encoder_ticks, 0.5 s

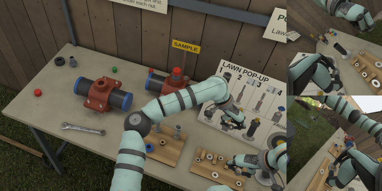R joints 96 59 -54 115 127 -79 18, 444 -32 167, -1 0 -100, 10 99 0, 11, tips 14 22 91, 15 54 92, 5 38 53. L joints 108 45 -68 70 143 -85 -14, 601 28 181, 0 0 -100, -7 100 0, 11, tips 14 -23 91, 14 -55 92, 5 -38 53. Torso joints 146. Base. Camera -15 108 1018, 58 26 -77, 41 -91 -1
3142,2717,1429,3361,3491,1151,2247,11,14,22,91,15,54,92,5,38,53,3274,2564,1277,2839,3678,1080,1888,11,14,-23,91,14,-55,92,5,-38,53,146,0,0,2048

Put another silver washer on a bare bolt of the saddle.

3145,2713,1427,3359,3489,1151,2249,0,15,30,88,16,47,88,5,38,53,3273,2567,1278,2841,3680,1079,1887,0,15,-31,88,16,-47,88,5,-38,53,146,8,42,2049
